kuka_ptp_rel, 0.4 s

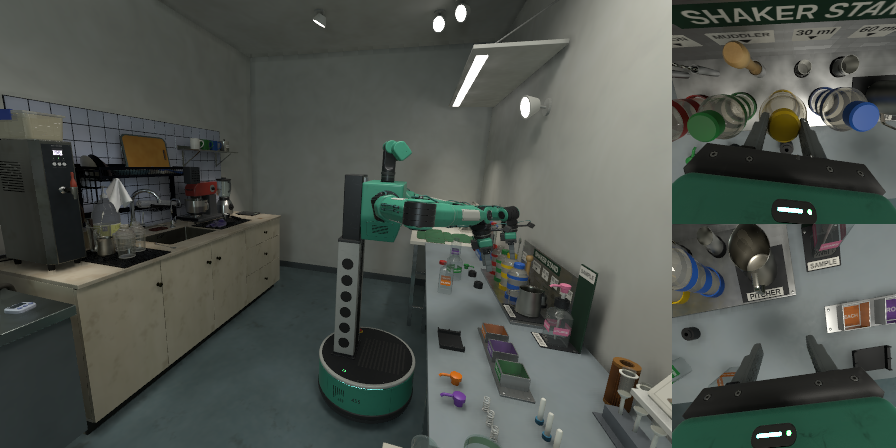R joints 105 69 -107 124 -100 76 -124, 517 -330 218, 26 0 -97, 0 -100 0, 64. L joints 79 12 -76 77 67 -91 48, 694 -9 189, 21 -4 -98, -23 -97 -1, 43. Torso joints 637. Base. Camera 230 -1617 605, -26 94 -20, 96 28 4

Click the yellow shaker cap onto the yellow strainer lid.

L: PTP_REL {A1 -1.08, A2 -0.03, A3 -0.44, A4 -0.29, A5 -0.86, A6 1.02, A7 -0.11}
L: GRIP(31.7)
